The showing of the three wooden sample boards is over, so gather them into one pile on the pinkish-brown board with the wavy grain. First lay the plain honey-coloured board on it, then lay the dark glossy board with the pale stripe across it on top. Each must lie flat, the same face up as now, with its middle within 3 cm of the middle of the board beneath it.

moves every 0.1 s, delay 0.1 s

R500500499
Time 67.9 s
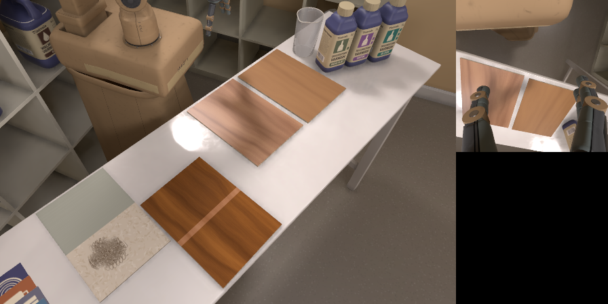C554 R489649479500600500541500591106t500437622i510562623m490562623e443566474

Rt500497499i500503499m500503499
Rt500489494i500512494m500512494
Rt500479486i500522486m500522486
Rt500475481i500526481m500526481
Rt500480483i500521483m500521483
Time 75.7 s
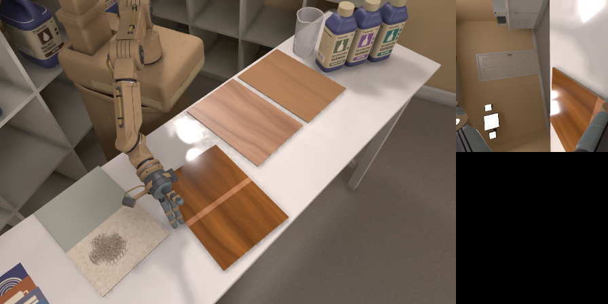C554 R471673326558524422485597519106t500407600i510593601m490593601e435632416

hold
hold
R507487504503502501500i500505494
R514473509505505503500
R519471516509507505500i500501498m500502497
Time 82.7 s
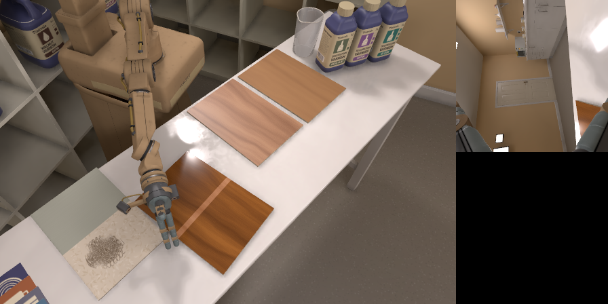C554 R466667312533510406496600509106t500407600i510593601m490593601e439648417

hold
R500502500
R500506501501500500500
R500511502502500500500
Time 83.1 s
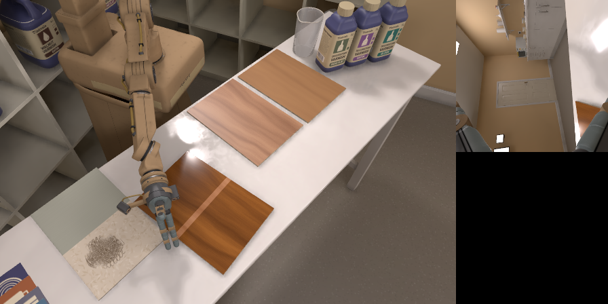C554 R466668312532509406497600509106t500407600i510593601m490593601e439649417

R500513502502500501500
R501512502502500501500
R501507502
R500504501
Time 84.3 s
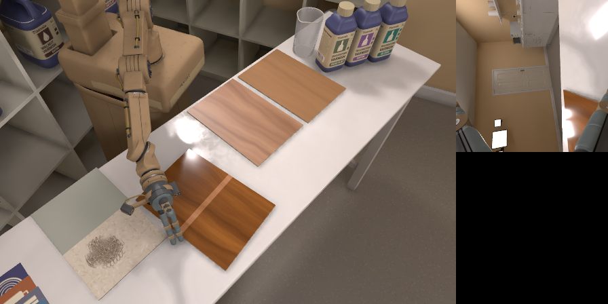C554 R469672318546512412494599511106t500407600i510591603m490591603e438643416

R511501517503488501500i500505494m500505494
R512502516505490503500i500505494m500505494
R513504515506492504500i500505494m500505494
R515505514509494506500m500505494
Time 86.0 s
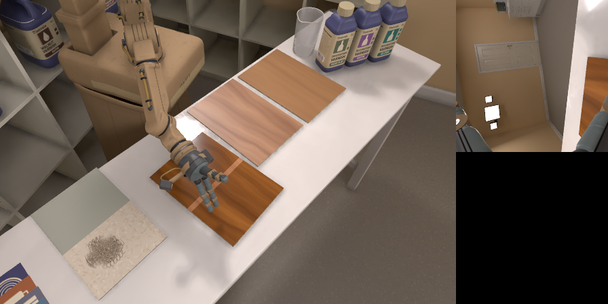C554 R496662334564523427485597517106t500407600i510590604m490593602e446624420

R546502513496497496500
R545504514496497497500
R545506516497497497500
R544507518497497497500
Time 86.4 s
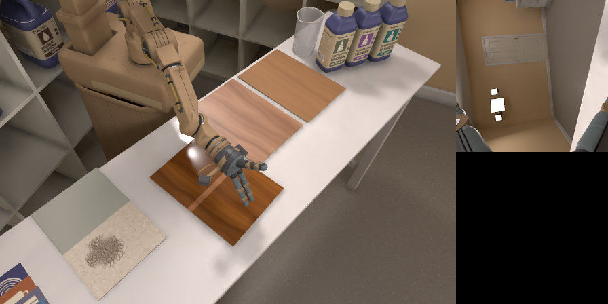C554 R517663339568515428489599511106t500407600i510593601m490593601e456631422

R542507519497497497500
R539507519498497498500
R535507519499498499500
R524505515499499499500
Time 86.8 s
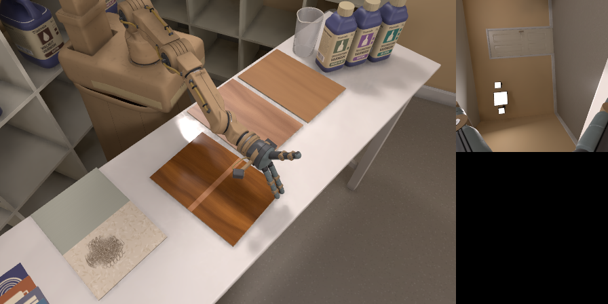C554 R536666347571510431492599507106t500407600i510593601m490593601e465642427

R510502507
hold
hold
hold
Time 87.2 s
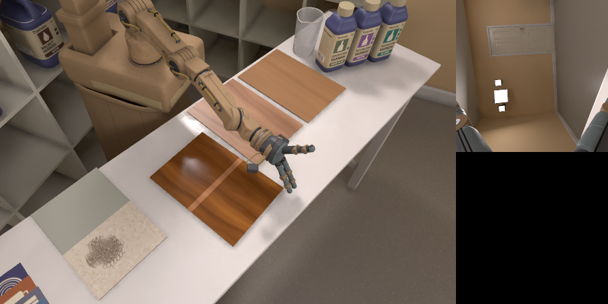C554 R542667352572509431493600506106t500407600i510593601m490593601e467649430

hold
R499506500501500500500
R499512501502500501500
R499513501502499502500
R499512501e498508502
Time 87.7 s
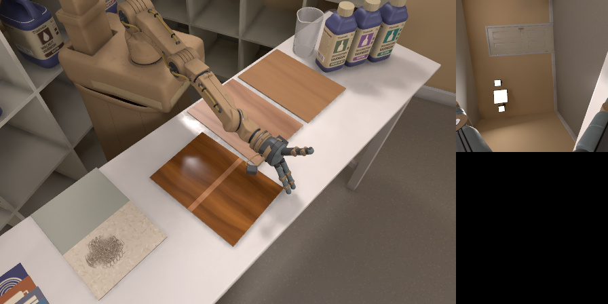C554 R542670352572510431493599507106t500407600i510593601m490593601e467651430

R499507501500500501500e499507501
R499504500
hold
Ri500502498
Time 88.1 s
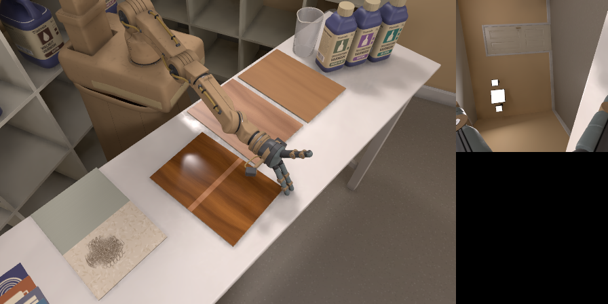C554 R541672352572512432491599508106t500407600i510592603m490592603e467653430

R499503498i500503497m500503497
R493503499501497501500
R486502500502494502500i500504496m500504496
R480501502503493503500
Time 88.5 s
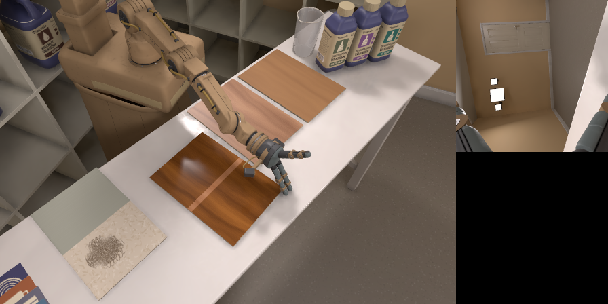C554 R539672353574514434490599509106t500407600i510591603m490591603e467648429

R478503505505492507500i500505494m500505494
R476504506507492510500
R474506504508493512500
R472506501508494511500i500504495
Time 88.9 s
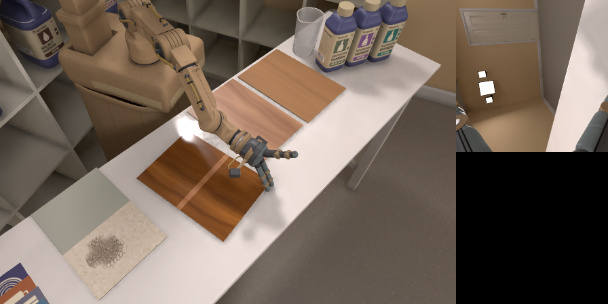C554 R530673355579527444478596515106t500407600i510593602m490592602e462633425

R471506498506495509500i500504494m500505494
R471505495505497507500
R471505492504498506500
R471505490503499506500
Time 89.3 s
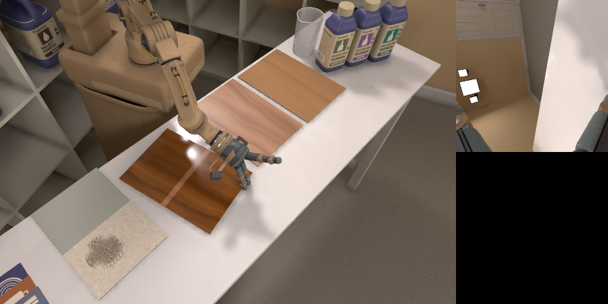C554 R518675354578541452466591522106t500407600i510593601m490593602e455626423

R471504489i500505494m500505493
R475503490501500502500
R486502494
R495502497
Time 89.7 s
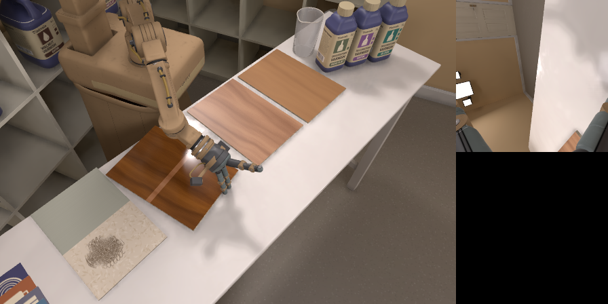C554 R507676350576546454461589524106t500407600i510593601m490593601e449624421

Rm500505494
hold
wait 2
R493502497499501500500
R486502494499502500500
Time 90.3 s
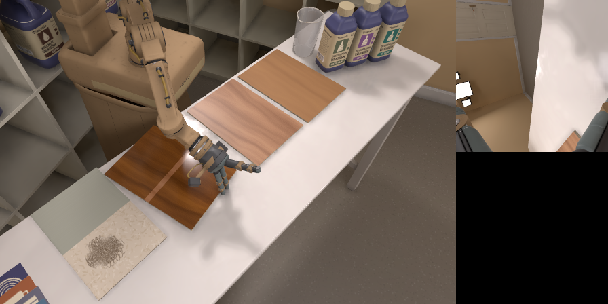C554 R506676350575546453461589524106t500407600i510594601m490594601e448624421

R480502488499502499500
R477502483
R476502481
R476502482500501500500
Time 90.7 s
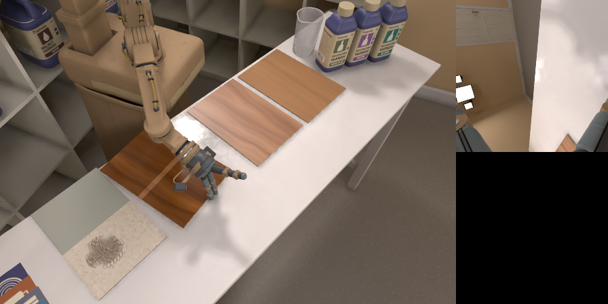C554 R498676345575545451462589525106t500407600i510594600m490594601e445626419

R477502489500502500500
R479502499499502500500
R481502510
R481502519499501500500m500504494
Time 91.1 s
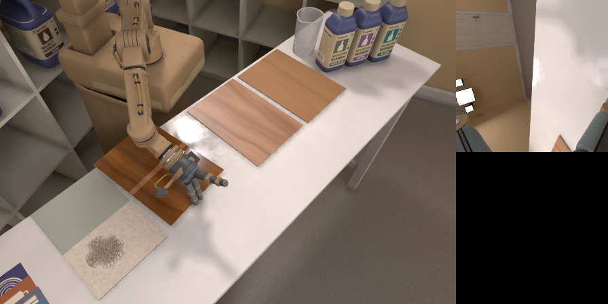C554 R488676343573546449462589526106t500407600i510594601m490593601e440627418

R480502522500501500500
R481502520500501500500
R487502511m500504495
Ri500504495
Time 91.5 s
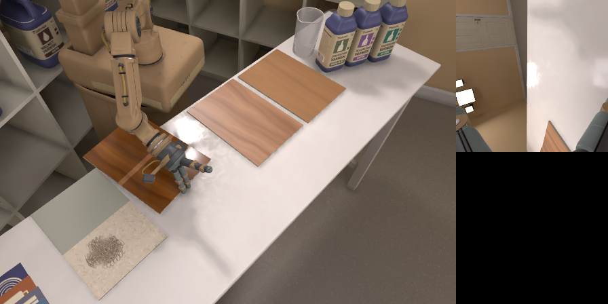C554 R480676351572546448463589526106t500407600i510594601m490594600e436616421

hold
R500502500
hold
Ri500504495
R500497500e500496499
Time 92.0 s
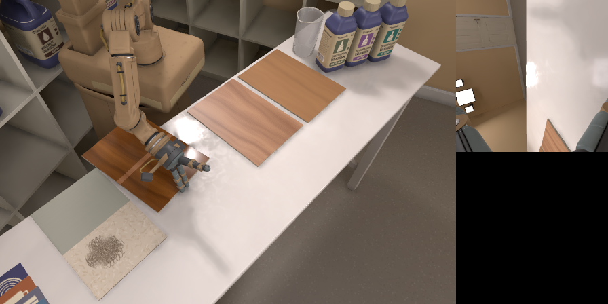C554 R479676351572546448462589526106t500407600i510594601m490593601e435615421

R500489500e500488499
R500481500i500501498m500502498e500481500
R500476500i500500499m500500499e500477501
R501474499m500500501e500476501
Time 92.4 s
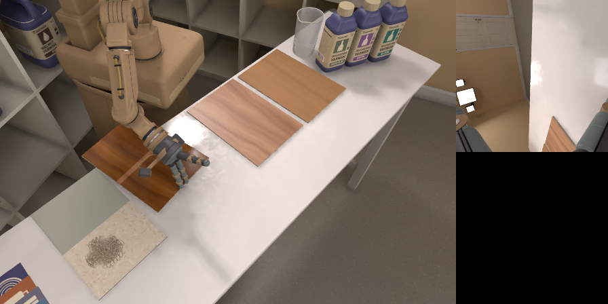C554 R479670351572546448463589526106t500407600i510594600m490593601e435610421

R501476499i500501499e500477501
R501480500i500502498e500479500
R500486500m500503497e500483498
R500494500
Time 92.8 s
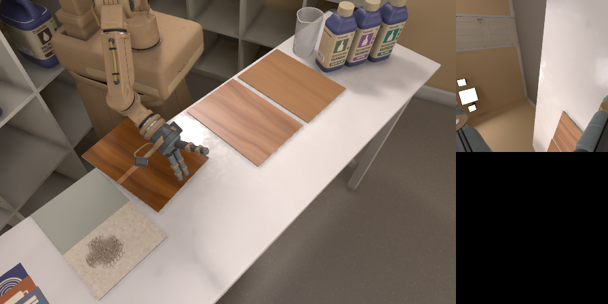C554 R479659351572545448463589526106t500407600i510593602m490589605e435600421

hold
hold
hold
hold
R521501509502500502500t500503503i500497503m500497503
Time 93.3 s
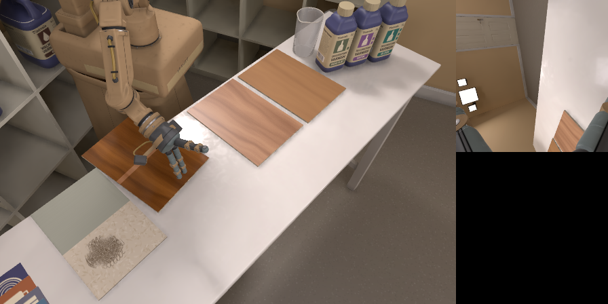C554 R479659351572545448463589526106t500407600i510593601m490593601e435598421

R542502519504501505500t500508508i500491508m500491508
R549502523504500506500t500511510i500488510m500488510
R548502523504499505500i500492506m500492506
R547502522504499505500i500497501m500497501
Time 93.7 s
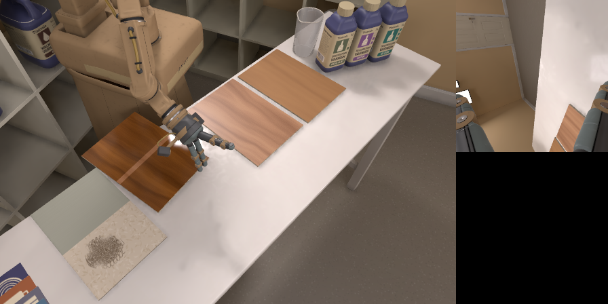C554 R493659358569552450458586530106t500415608i510584610m490584610e444594425

R547502522503499505500i500501498m500500498
R547502522503499504500t500503501i500515486m500515486
R547503523503499503500t500508506
R546504524502499502500t500512508
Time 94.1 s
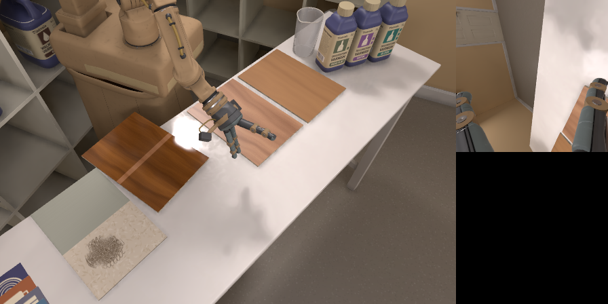C554 R514661368565559453451580534106t500419611i510581613m490582612e456593430

R545505525502499502500t500512508
R545506525t500504502i500501498m500500501
R544507526t500505502i500496504m500495505
R542507528t500501501i500499502m500498502
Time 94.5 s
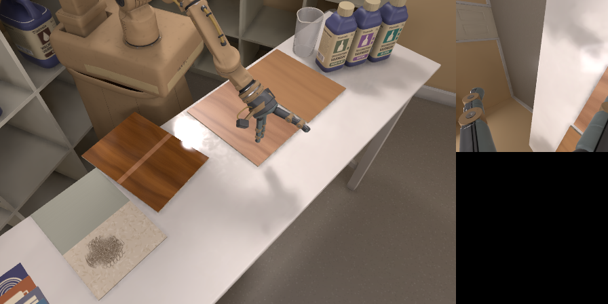C554 R535663380564563455448578536106t500431619i510593602m490593602e467598436

R541508529500499499500t500502502i500495504m500495504
R540510530499499498500t500502501i500492505m500490507
R539511532498500497500t500504502i500489507m500487509
R537512533497501496500i500488509m500488509
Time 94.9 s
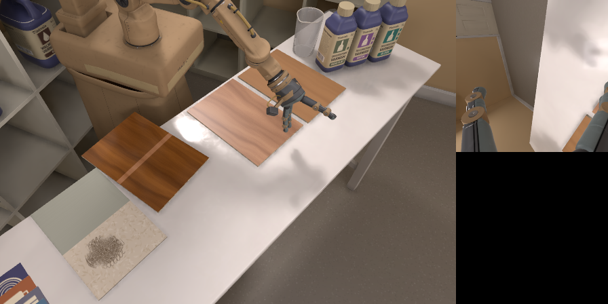C554 R553667393564562455449579535106t500433620i510585609m490585609e477606443

R535513535497501494500t500501501i500488509m500489508
R533515536496501493500i500488508m500487508
R529515534495501493500m500492505
R517510521t500511504i500490504m500490504
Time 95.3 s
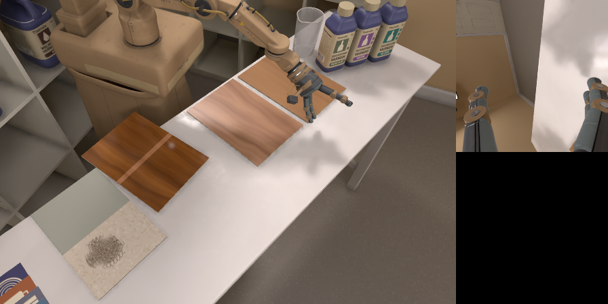C554 R569673409568554450456584532106t500435622i510572618m490571619e485620453

R505504506t500500499i500497501m500498501
Rt500500499i500497501m500497501
R500499498500500499500t500496498i500498501m500499501
Rt500498500
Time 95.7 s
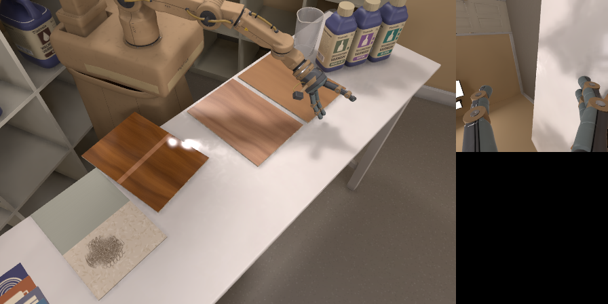C554 R573675415569551449459586530106t500438622i510564622m490564622e486628457

Ri500499501
hold
hold
R499500498
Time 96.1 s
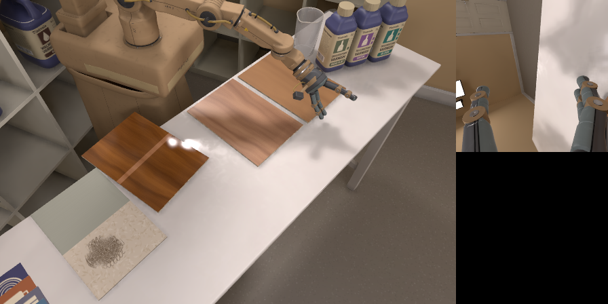C554 R573675415569550448460587530106t500436622i510563623m490563623e486629457

hold
hold
R499500499
hold
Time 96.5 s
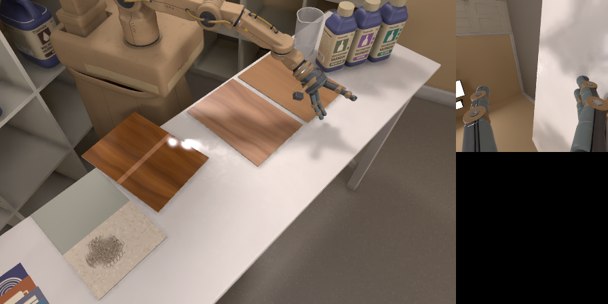C554 R573675414569550448460587530106t500436622i510563623m490563623e486629457

hold
R498505500501500501500
R496511500
R495513500501500502500
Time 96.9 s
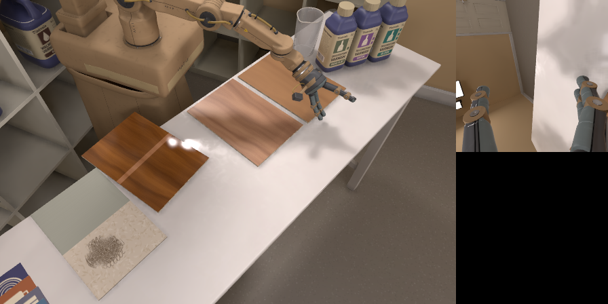C554 R573677414569551449459586530106t500436622i510563623m490563623e485629457

R495512500501500502500
R497507500
hold
hold
